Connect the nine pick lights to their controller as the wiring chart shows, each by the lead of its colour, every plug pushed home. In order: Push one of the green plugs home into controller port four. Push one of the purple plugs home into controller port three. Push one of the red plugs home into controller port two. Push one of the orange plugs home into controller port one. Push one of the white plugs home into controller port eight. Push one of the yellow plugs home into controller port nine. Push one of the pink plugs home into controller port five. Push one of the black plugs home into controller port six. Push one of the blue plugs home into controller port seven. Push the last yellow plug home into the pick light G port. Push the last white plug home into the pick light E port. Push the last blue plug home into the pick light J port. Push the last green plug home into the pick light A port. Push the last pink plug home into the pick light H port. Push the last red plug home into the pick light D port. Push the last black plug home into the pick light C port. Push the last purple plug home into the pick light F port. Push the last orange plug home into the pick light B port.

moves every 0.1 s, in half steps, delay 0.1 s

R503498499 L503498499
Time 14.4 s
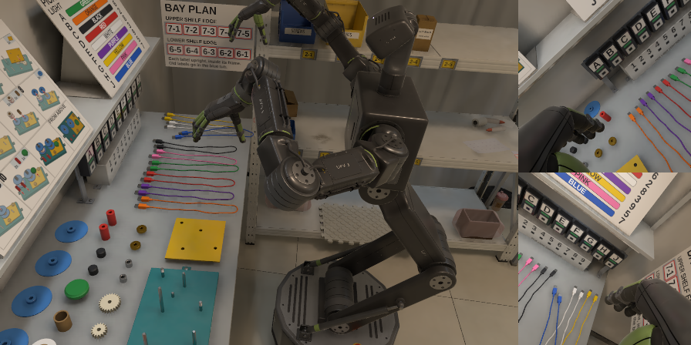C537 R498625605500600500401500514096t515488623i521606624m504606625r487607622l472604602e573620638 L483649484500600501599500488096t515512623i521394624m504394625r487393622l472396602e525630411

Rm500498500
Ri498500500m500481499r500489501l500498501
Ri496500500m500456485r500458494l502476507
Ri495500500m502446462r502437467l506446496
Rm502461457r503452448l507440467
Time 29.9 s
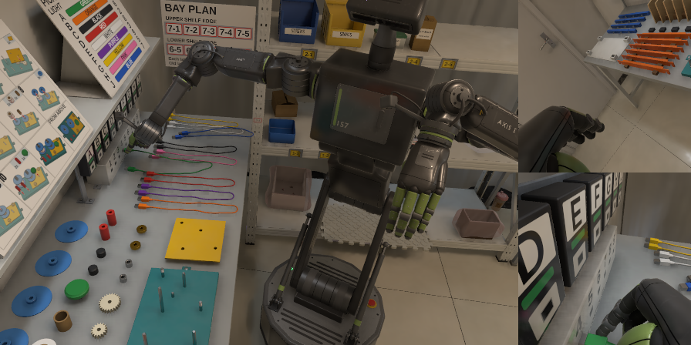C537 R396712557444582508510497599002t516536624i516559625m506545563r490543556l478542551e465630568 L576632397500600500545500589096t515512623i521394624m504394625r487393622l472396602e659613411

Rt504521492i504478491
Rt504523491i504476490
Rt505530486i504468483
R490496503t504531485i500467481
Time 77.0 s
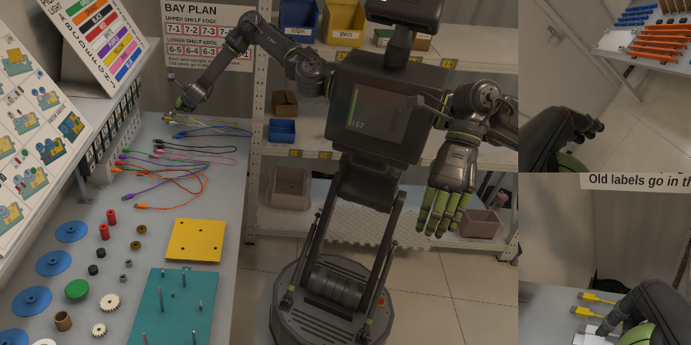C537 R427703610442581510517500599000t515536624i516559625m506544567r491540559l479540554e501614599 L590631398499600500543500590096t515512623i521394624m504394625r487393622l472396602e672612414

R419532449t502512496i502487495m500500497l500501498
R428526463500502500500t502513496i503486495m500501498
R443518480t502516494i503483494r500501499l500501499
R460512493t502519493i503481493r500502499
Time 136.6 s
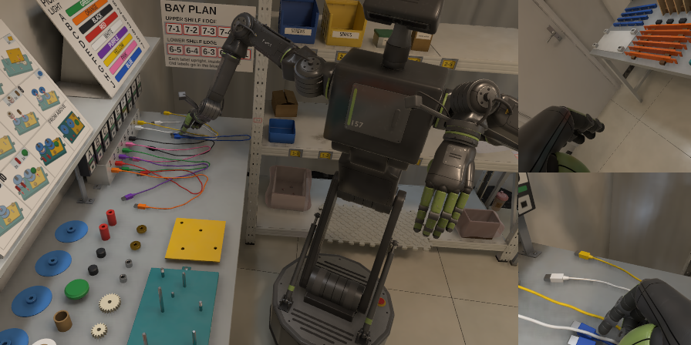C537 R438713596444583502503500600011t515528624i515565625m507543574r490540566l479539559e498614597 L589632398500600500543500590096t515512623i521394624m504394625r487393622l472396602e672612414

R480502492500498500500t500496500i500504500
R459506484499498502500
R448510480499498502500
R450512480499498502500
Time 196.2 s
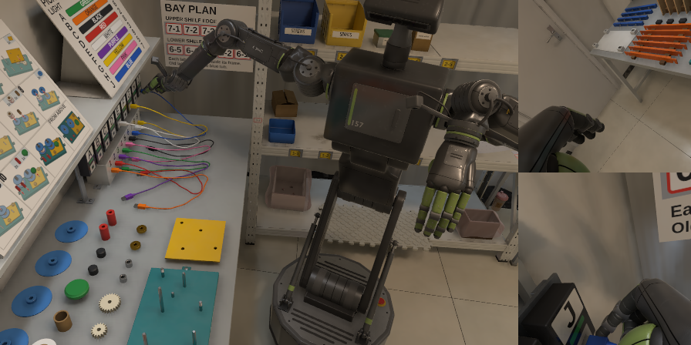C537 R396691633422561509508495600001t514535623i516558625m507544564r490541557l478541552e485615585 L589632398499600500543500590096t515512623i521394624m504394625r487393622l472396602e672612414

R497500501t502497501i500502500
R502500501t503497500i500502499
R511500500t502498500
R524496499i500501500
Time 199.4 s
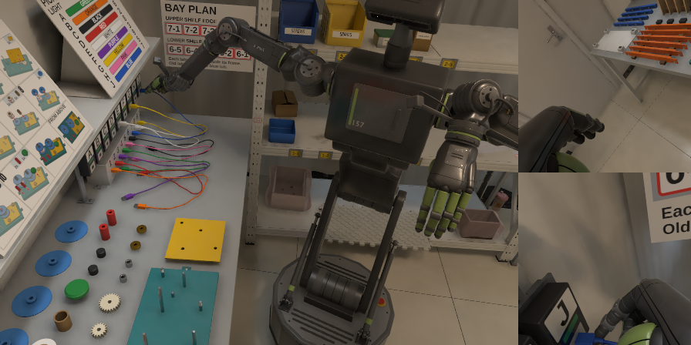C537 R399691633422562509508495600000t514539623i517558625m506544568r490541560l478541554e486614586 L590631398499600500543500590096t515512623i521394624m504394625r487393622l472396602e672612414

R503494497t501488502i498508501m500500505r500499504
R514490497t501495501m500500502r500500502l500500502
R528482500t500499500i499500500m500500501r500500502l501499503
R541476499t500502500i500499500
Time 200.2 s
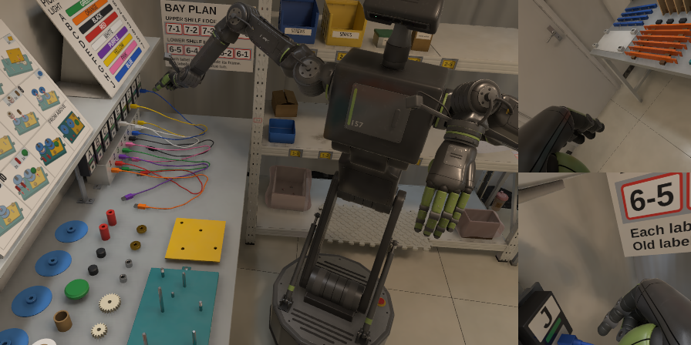C537 R410685629422562509507494600007t515531625i515562626m506544574r490540566l479539560e494604591 L589631398500600500543500590096t515512623i521394624m504394625r487393622l472396602e672612414

R500498397500502496500t500505500i501494500e490496487
R497500393500502496500t500505500i501494500e484504485
R497500393501500496500t500505500i501494500e482510486
R498500396501500496500t500505500i500495500
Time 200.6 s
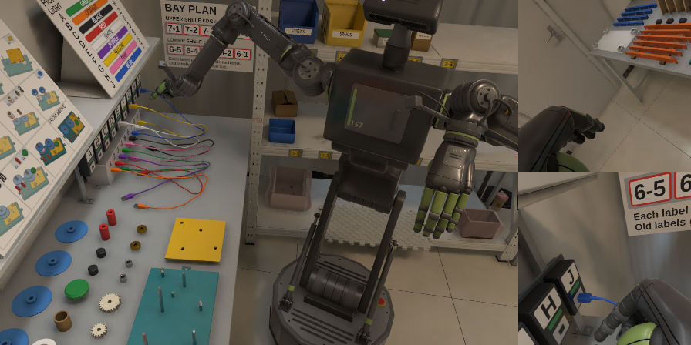C537 R410685606424564510508494599000t515538625i517555626m506544574r490540566l479539560e493602589 L589632398500600500543500590096t515512623i521394624m504394625r487393622l472396602e672612414

R498502396t500504499i500495499
R498504396501500498500t501515495i502485494m500500498r500500498l500501498
R498504396501502496500t501518493i503482492m500500497r500500497l501500497
R499504399t501508497i502491497m500500497r500500497l501501497
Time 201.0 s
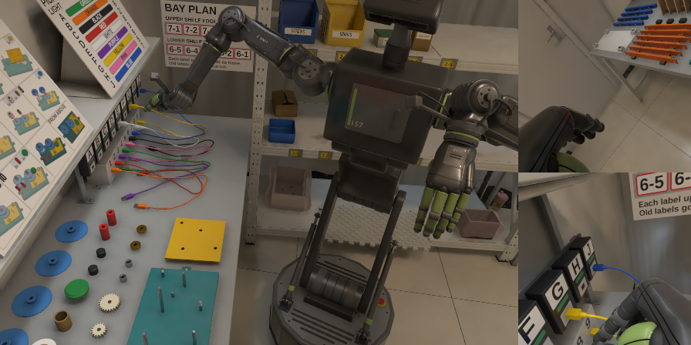C537 R409686583426566511509493599000t515541624i517551625m506544573r490540565l479539558e488606585 L589632398500600500543500590096t515512623i521394624m504394625r487393622l472396602e672612414

R499504399499500497500t500504499i500496499m500500497r500500497l501500497
R497506398500500496500t500503499m500500497r500500497
R497510402i500496498m500500497l500501498
R498518407501500498500r500501498
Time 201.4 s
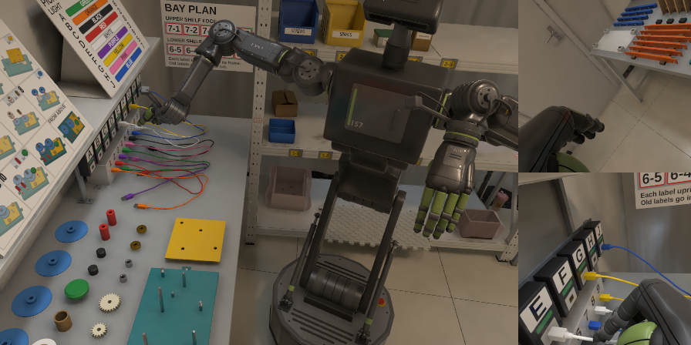C537 R408688561428568512510492599000t515540625i517551626m506544569r490540561l479539555e480616578 L589632398500600500543500590096t515512623i521394624m504394625r487393622l472396602e672612414

R498536422501500498500t501504498i501498499r500501499l500501500
R500554440501502498500t500502499i500502500m500500502r500500502l500499502
R503566460t500503499m500500504r500500504l500499504
R503570475501500498500t500505499i500501500m500500504
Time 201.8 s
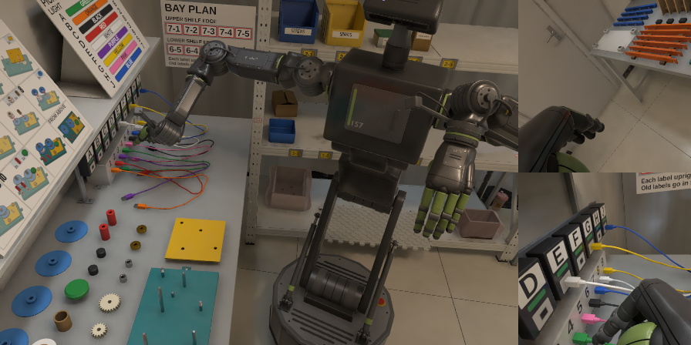C537 R408698545430570514511492599000t515538625i517550625m506544569r490540562l479540555e474629568 L589632397500600500543500590096t515512623i521394624m504394625r487393622l472396602e672612414

R503560486
R504546491t500504499i500501500
R501524496i500502501m500500501r500500501l500500501
R503506499t501503499
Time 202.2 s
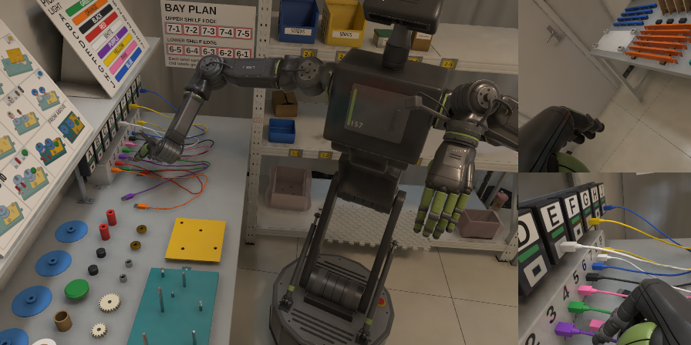C537 R408711542430570514511491599000t514539625i518550625m506544572r490541564l479539558e472638561 L589632398500600500543500590096t515512623i521394624m504394625r487393622l472396602e672612414

Rt500504499i500500499m500500501
Rt500506498i500496499m500500499r500500499l500500499
Rm500500497r500500497l500500498
Rt501505498i501498499
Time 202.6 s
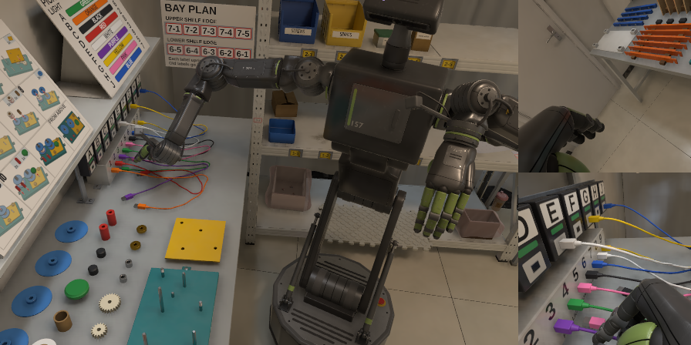C537 R408711542430570514510491599000t514540624i517551626m506544572r490541564l478539558e472638560 L589632398500600500543500590096t515512623i521394624m504394625r487393622l472396602e672612414

Rt501505498i501497499m500500498l501500498
R501496503r499500499
Rm500500499r499501499l500501499
Rm500500499r500501499
Rm500500499
hold
R498504499501500503500
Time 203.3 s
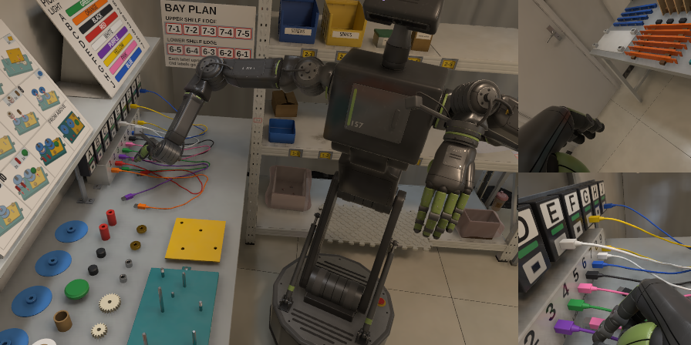C537 R407711542430570514510491599000t514541624i518552626m506544569r490541561l478540555e472638560 L589632398500600500543500590096t515512623i521394624m504394625r487393622l472396602e672612414

R490520498502498507500
R486528497503496510500l501500499
R487526495
R492516493t500503499i500498499l501500500e497512480
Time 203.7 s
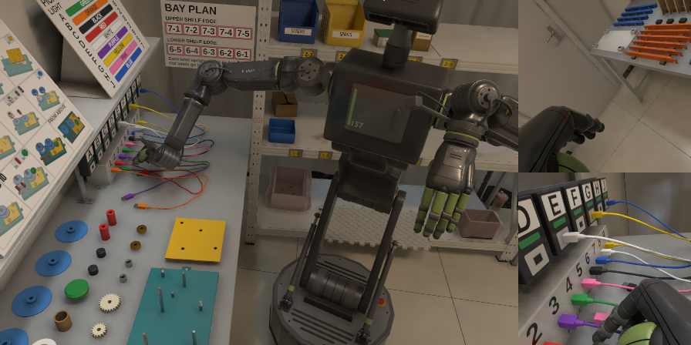C537 R405715541427567514509490599000t514541624i518552626m506544569r490541561l478540555e472642558 L589632398500600500543500590096t515512623i521394624m504394625r487393622l472396602e672612414

R497504497t500496500i499504500m500500502r500500502l500500502
Rt500489500i498511500m500500505r500498503
R504498501t500487501i498513500m500500505r500499505
Rt500488501i498509500r500499503l500500502
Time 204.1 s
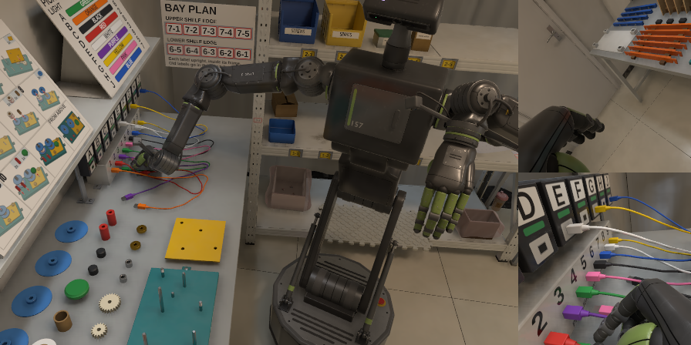C537 R404717540427567514509490599000t515538623i517557626m506543571r490541563l479540556e472643555 L589632397500600501543500590096t515512623i521394624m504394625r487393622l472396602e672612414

Rt500491501i499505500
Rt500493501
Ri499501500l500499501
R500504500
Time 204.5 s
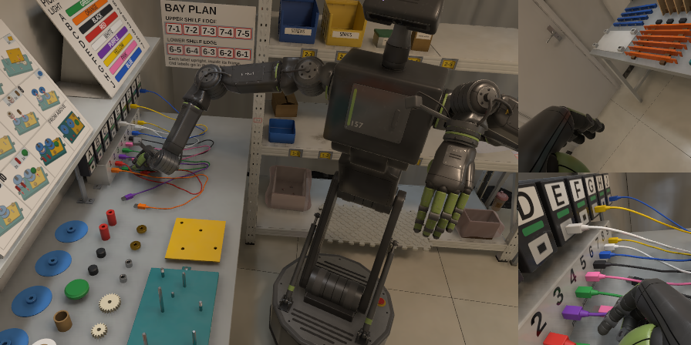C537 R404717540427567514509490599011t516528624i515565626m506544574r490540566l479540558e472643555 L589632398500600500543500590096t515512623i521394624m504394625r487393622l472396602e672612414

R498516499
R494520500
R485510500t499498500
R478500500t499499500
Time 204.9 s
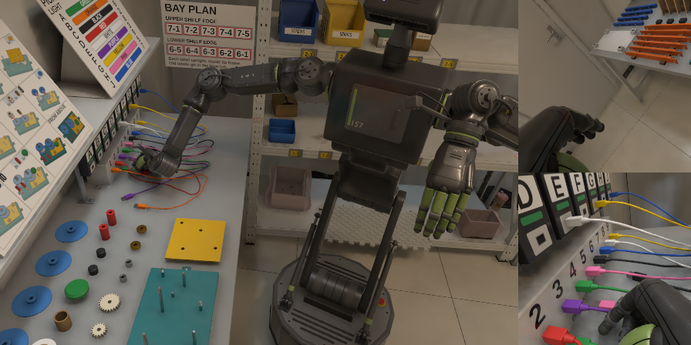C537 R403721540427567513509490599013t516526625i515565626m507544574r490540566l478539559e472646553 L589632398500600500543500590096t515512623i521394624m504394625r487393622l472396602e672612414

R478498500t499500500
R482500502i500501499
Rt499500500
Rl501500501
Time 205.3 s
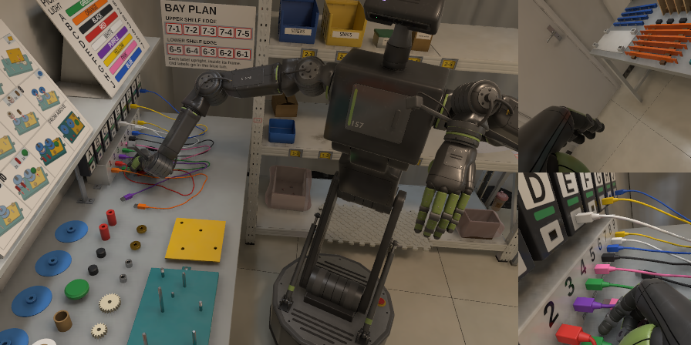C537 R399721540427567513509490599012t515527624i515565625m507544574r490540566l478539559e472647551 L589632397500600500543500590096t515512623i521394624m504394625r487393622l472396602e672612414

R497502501
Rt499500501i500500501
Rt499500501
Ri500499501
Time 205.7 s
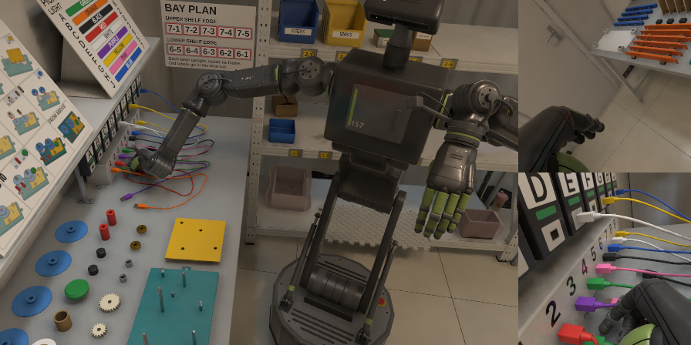C537 R398721540426566513509490599011t515529624i515566625m507544574r490540566l479539560e472648551 L589632397500600500543500590096t515512623i521394624m504394625r487393622l472396602e672612414

hold
Ri500498500
Rt498499500
Rt499504500i501494500
Rt499506500i501493500
Ri501493500
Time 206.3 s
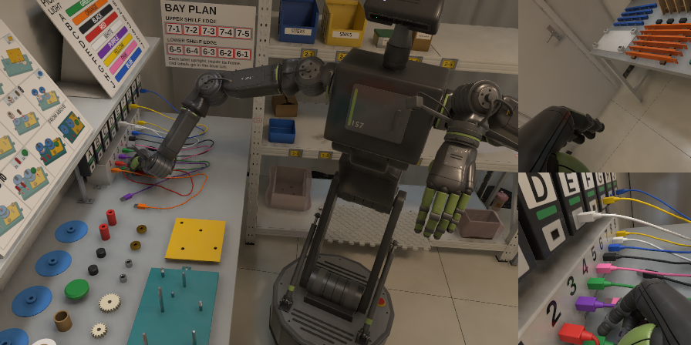C537 R398721540426566513509490599007t516531625i515562626m507544574r490540566l479539560e472648551 L589632397500600501543500590096t515512623i521394624m504394625r487393622l472396602e672612414

Rt499506500i501493500
Rt500509497i502490497l500500499
Rt501521493i504479492m500500497r500500498l500500498
Rt502531487i505470485r500500497l500500497
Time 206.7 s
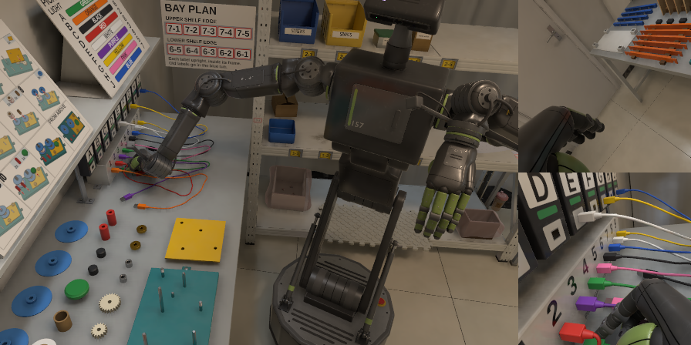C537 R398721540427567513509490599002t516533625i517557626m506544574r490540566l479539559e472648551 L589632397500600501543500590096t515512623i521394624m504394625r487393622l472396602e672612414

Rt502531487i504470485m500500497r500500497
Rm500500497r500500497l500500497
R509498504m500500497r500500497
R524498505i506471486m500500497r500500497l501501498
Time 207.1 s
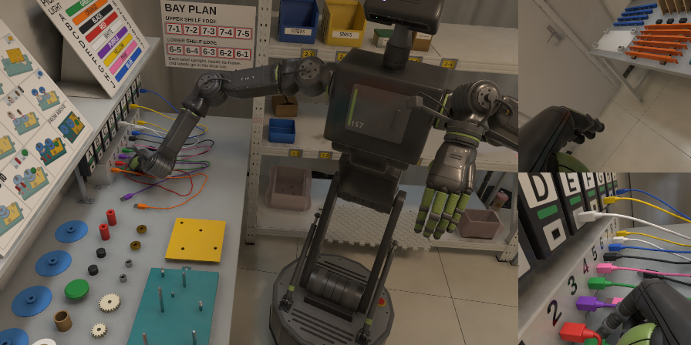C537 R398721540426566513509490599001t516534625i516557626m507544569r491540562l479539556e472648551 L589632397500600501543500590096t515512623i521394624m504394625r487393622l472396602e672612414

R532496506m500500497r500500497l501501498
R533494504
R525494501t502529488i505472487m500500497r499501498l500500498
Rt502521493i504479492m500500497r499501498l500500498
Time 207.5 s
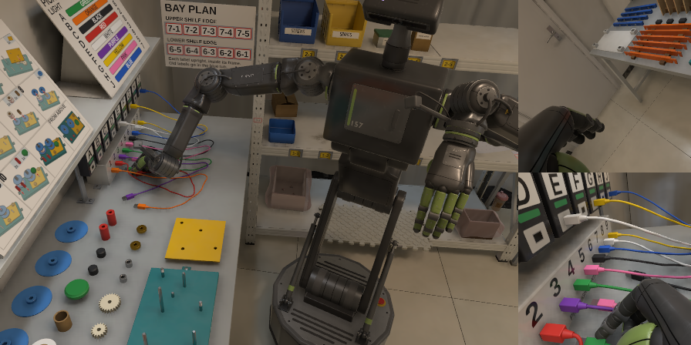C537 R404721540427567513509490599001t515534625i516557626m507544566r491540559l479540553e472645554 L589632398500600500543500590096t515512623i521394624m504394625r487393622l472396602e672612414

Rt501516495i502484494
Ri503484494m500501498r500501499l500501499
R502496501r500502499
R519482501499500502500
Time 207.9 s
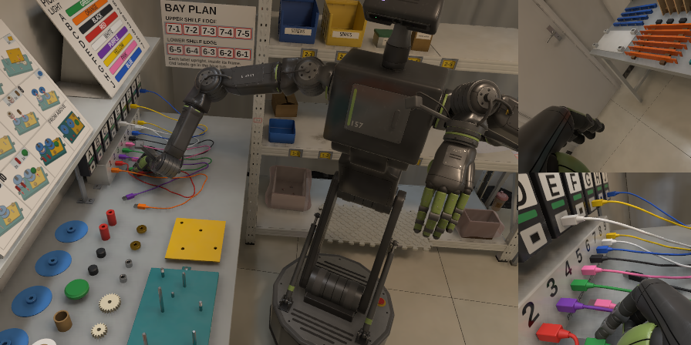C537 R405721540427567513509490599002t515534625i516557626m507545563r490541557l479541551e472645554 L589632397500600500543500590096t515512623i521394624m504394625r487393622l472396602e672612414

R542462502
R547442495497500503500t502518494i503483494r500501499
R540430486t502521493i503481492
R525428465499500504500t503523492i504478491
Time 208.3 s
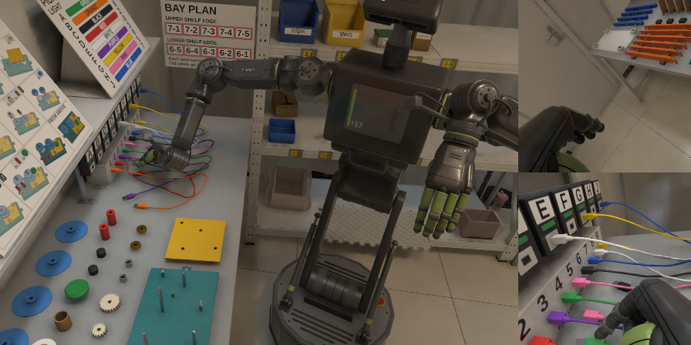C537 R412711539426566512509492599002t515534625i517557626m507545563r490542556l478541551e472640559 L589632398500600500543500590096t515512623i521394624m504394625r487393622l472396602e672612414

R507434438498500506500t503526490i504475489
R494438416t504529489i506473488
R486444409497500503500t504531487i506471486
R478450408496500505500t504528489i505473488
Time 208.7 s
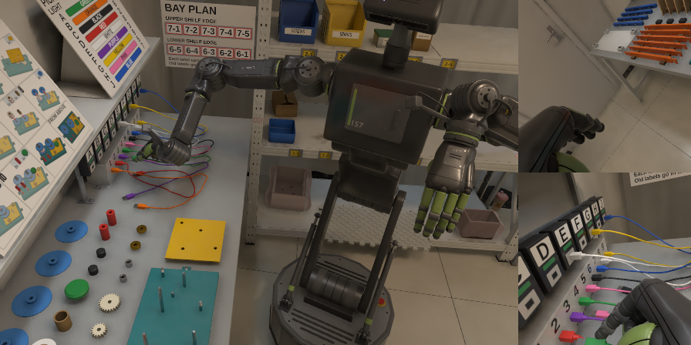C537 R413698525424564511509494599001t515535625i516557626m507545562r490543556l478541551e471638557 L589632397500600500543500590096t515512623i521394624m504394625r487393622l472396602e672612414

R472454407497500507500
R460466420i505472487e492510422
R449480433499500504500t504530487i505470485e493496418
R448494458i505470485e498494435
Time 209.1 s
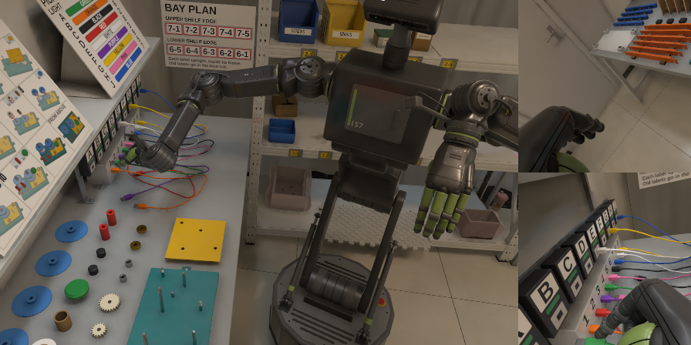C537 R405690506422562511510496599001t514535625i517557627m507545562r490543556l478541551e469642542 L589632397500600500543500590096t515512623i521394624m504394625r487393622l472396602e672612414

R456506485e500498455
R475506499t505530487e502496479
hold
R503498503499500502500t505528489i504472487
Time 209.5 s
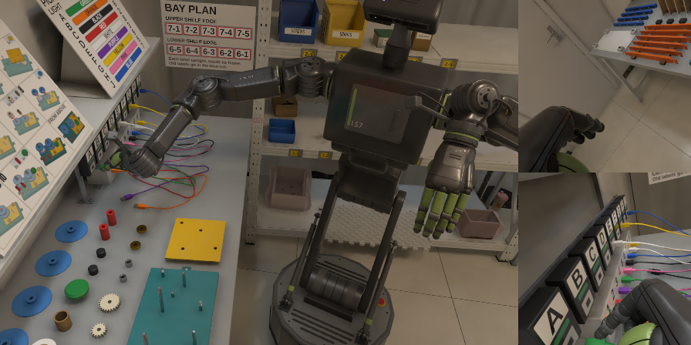C537 R396691502422562510510496599001t514535625i517557626m507545562r490543556l478541551e469641532 L589632397500600500543500590096t515512623i521394624m504394625r487393622l472396602e672612414

R503496503499500502500t504521493i503479492r499501500l500501499
Rt504516495i502484494
hold
hold
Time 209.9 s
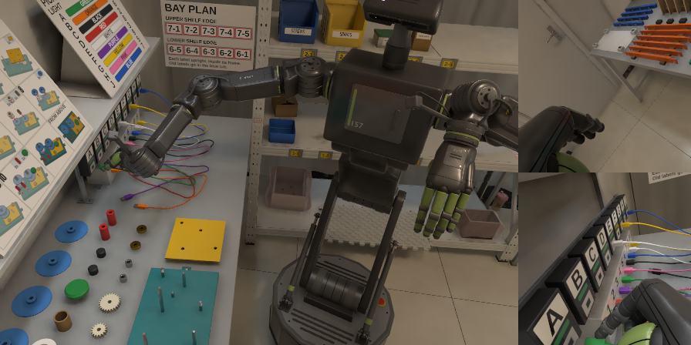C537 R397691502421561510510497599002t515534625i516557627m507545562r490543556l478542550e469641532 L589632397500600500543500590096t515512623i521394624m504394625r487393622l472396602e672612414

hold
R500500500496508499500
R498502499493514497500
R496500499
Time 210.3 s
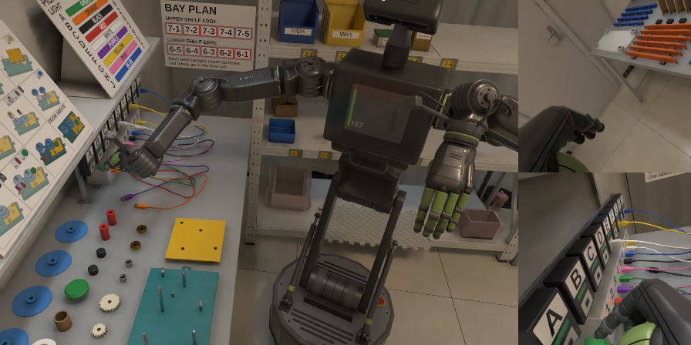C537 R396691502422562512514498599002t515534625i517557627m507545562r490543556l478542550e469641531 L589632398500600500543500590096t515512623i521394624m504394625r487393622l472396602e672612414

R496498499
hold
hold
hold
hold
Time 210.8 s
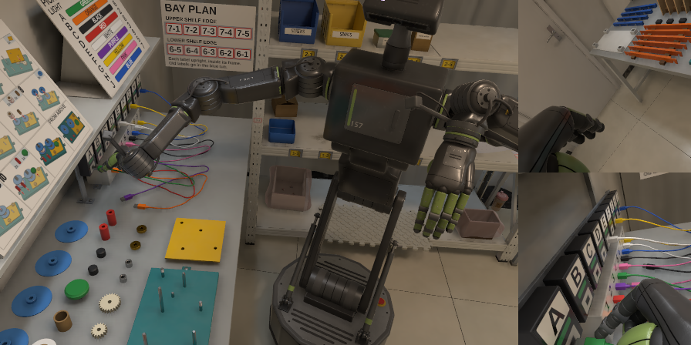C537 R395692502423563513516499599002t515534625i517557627m507545562r490543556l478542550e469642528 L589632398500600500543500590096t515512623i521394624m504394625r487393622l472396602e672612414

R499496502499502502500
R497496503
R495496502
R493494502
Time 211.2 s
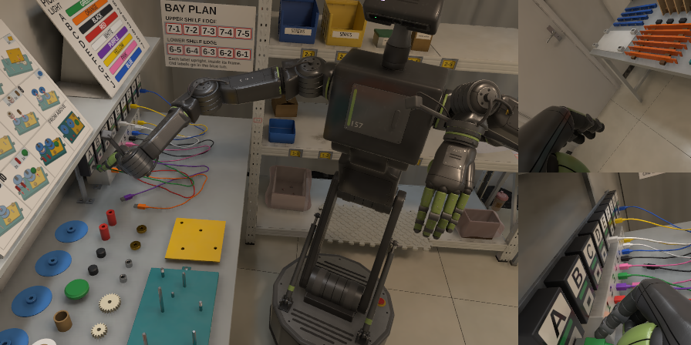C537 R394692502423562513517500599002t515534625i517557627m507545562r490543556l478542550e470642528 L589632397500600500543500590096t515512623i521394624m504394625r487393622l472396602e672612414

R491494501
R489494502t504518494i502483493l500499501
Rt505520493i503480492
R494498504t506523492i504477491
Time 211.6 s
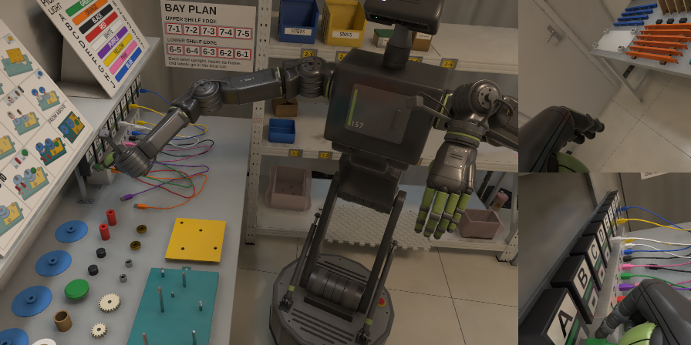C537 R393691502423562513517500599002t514534625i516557626m507545562r489543556l478542551e470642526 L589632397500600500543500590096t515512623i521394624m504394625r487393622l472396602e672612414

Rt506525490i504474489
Rt506527489i504472487
Rt506530487i506470485
hold
R494498504t507534484i507466482
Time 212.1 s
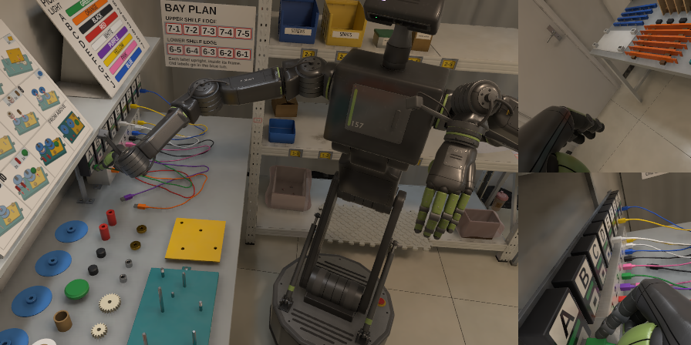C537 R392691502423562513517500599001t514535625i516557626m507545562r489543556l478542551e470642526 L589632397500600501543500590096t515512623i521394624m504394625r487393622l472396602e672612414

R489498506
R489498506t504517495i503483494
R494498504t501499500i500501500
R499500504t501497500i500502500
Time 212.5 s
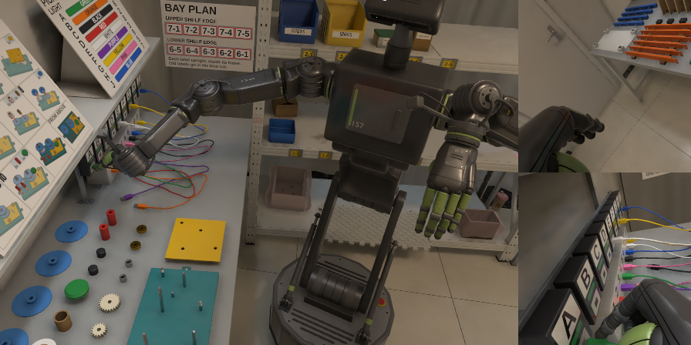C537 R392691502423562513517500599001t513535625i516557626m507545562r489543556l478542551e470642525 L590632397499600501543500590096t515512623i521394624m504394625r487393622l472396602e672612414

R501502503t501495500i499503499
R510502502502494501500t501495500i499506499m500499503r500498502l501499502
R524504499506484500500t501496499i499505499m500499504r500499503l501498503
R525502501506484500500t501500500i500502500m500497506r500498507l501498505
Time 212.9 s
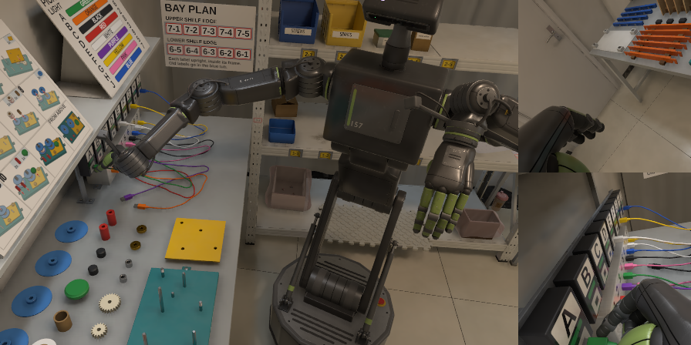C537 R392692502423562512515499599008t514530625i515561626m507545563r490543556l478541552e470642527 L588632397500600501543500590096t515512623i521394624m504394625r487393622l472396602e672612414

R514500501504492501500t501502500i500499500m500500507r500500504l500500504
R504498501m500501505r500500504l500500502
Rm500500503l501500502
Rt500502500i500498500m499500503r500499504l501499503
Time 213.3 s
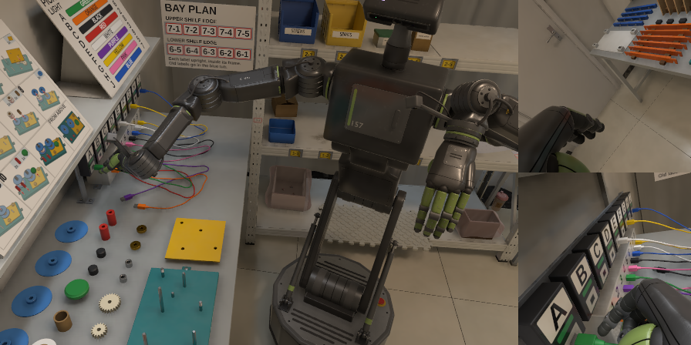C537 R395692502421561509508496600008t515530625i515563626m507543571r490542562l478540557e469642531 L589632398500600500543500590096t515512623i521394624m504394625r487393622l472396602e672612414

Rt500506500i501494500
hold
Rt500506500i501494500
Rt501508497i501492497r500500499
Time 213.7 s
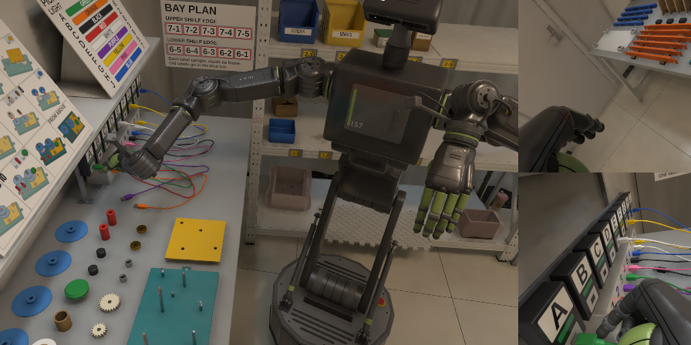C537 R395692502421561509508496600003t515534625i516560626m506543574r490541566l479539559e469642531 L589632398500600500543500590096t515512623i521394624m504394625r487393622l472396602e672612414

Rt502520492i503480491m500500497r500500497l501501498
Rt504531485i506470484
R496496499t504532484i506469483m500500497r500500497l501500497
R486494497t504527487i505473486m500500497r500500497l501500497
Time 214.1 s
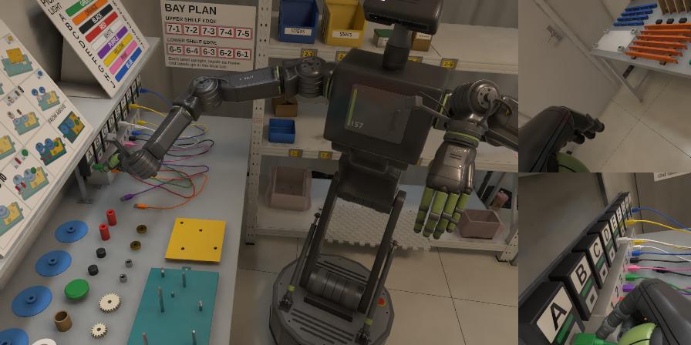C537 R395692502422561509508496600000t514539623i516555624m506544572r490541564l479539558e469642531 L589632398500600500543500590096t515512623i521394624m504394625r487393622l472396602e672612414

R479494494m500500497
R472496494t505528486i506471484m500500497r500500497l500500498
R472498495t505528486i506469484m500500497l500500498
Rm500500497r500501497l500500498
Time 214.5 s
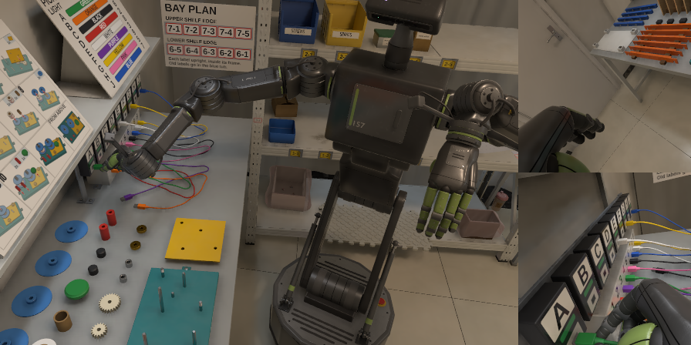C537 R395692501422562510509495599000t513540623i516557625m506544568r490541561l479539555e470642528 L590632398499600500543500590096t515512623i521394624m504394625r487393622l472396602e672612414

hold
Rt506528486m500500497r500501498l500501498
hold
R473502498m500501498r500501498l500501499
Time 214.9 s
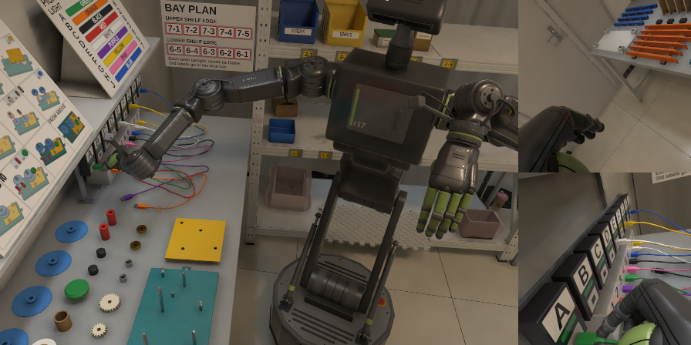C537 R394692501422562510509495599000t513541622i516557625m506544565r490541558l479540552e470642528 L590632398499600500543500590096t515512623i521394624m504394625r487393622l472396602e672612414

R474504496
R472506495
R476506495i507467483m500500499r500501499l500501499
R475502497
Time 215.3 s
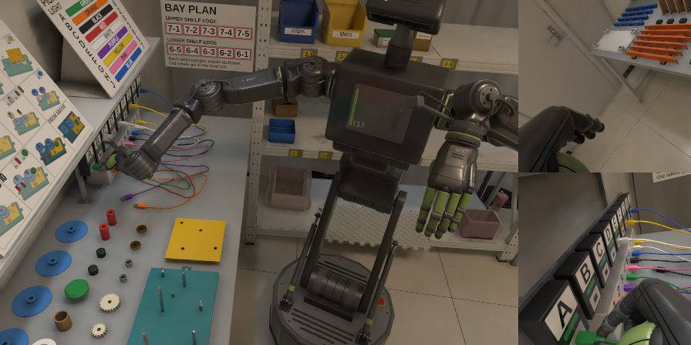C537 R393692501422562510510495599000t514542622i516558625m506545563r490542556l478541551e470643527 L590632398499600500543500590096t515512623i521394624m504394625r487393622l472396602e671612414

hold
hold
hold
R486502499t505526487i507467483
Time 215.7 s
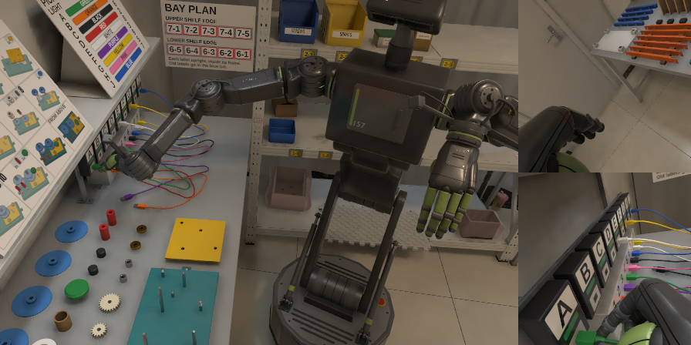C537 R393692501422562510510495599000t514542622i516558625m506545563r490543556l478542550e470643526 L590632398499600500543500590096t515512623i521394624m504394625r487393622l472396602e672612414

R493500502t504516493i505477490m500500502r500499502l500499501
R497498503t502499499i501495497m500499507r500499504l501498506
R499498502t501489502i500506500m500497508r500498509l501497506
R504494500t501488501i499508500m500499508r500499505l501499506
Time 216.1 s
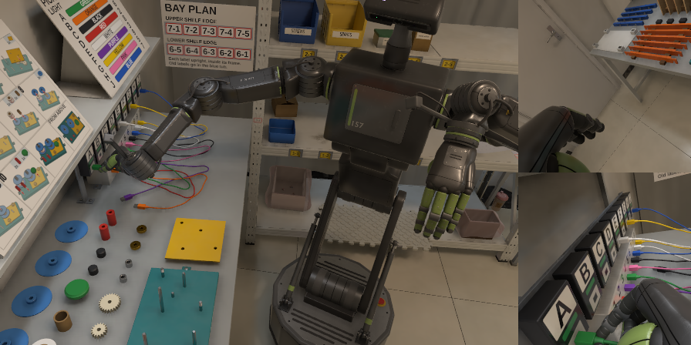C537 R394692501422561509509496600000t514539623i516558625m506544567r490542559l478540554e469642529 L589632397500600501543500590096t515512623i521394624m504394625r487393622l472396602e672612414

R513490501t501488502i499508501
R525484503t500496501m500500502r500500502l500500502
R540478503i500501500m500500502l500500502
R551474512501498498500i500499500
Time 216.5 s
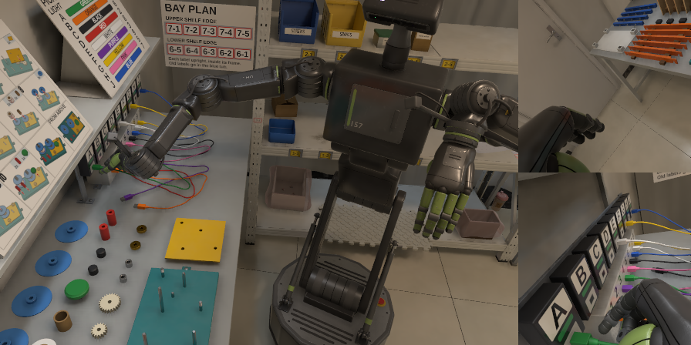C537 R397691501421561509508496600012t515527625i515566625m506543573r490541564l479539559e469641531 L589632397500600501543500590096t515512623i521394624m504394625r487393622l472396602e672612414

R553474525501496496500t500508499i500495500r500499502
R539482558502494494500
R527494590502492494500t500506500i501495500
R518500608503492493500t500504500i501495500
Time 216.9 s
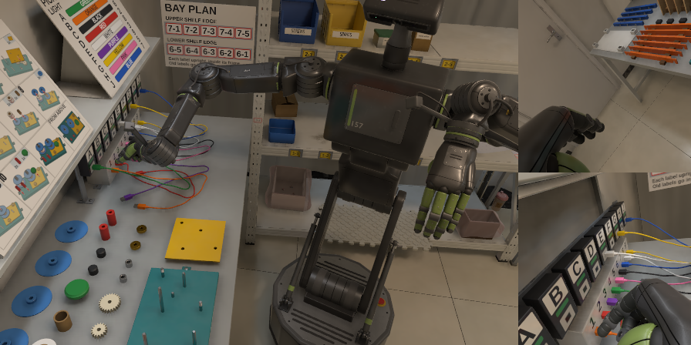C537 R406687509423563506504495600003t515534624i515562625m506543575r490540566l479539560e469637544 L589632397500600501543500590096t515512623i521394624m504394625r487393622l472396602e672612414

R515502609503494493500t500503500i501495500
R516504607503494493500t500504500i500495500
R516508603502492494500t500504500i500495500
R514510602502492494500t499504500i500495500
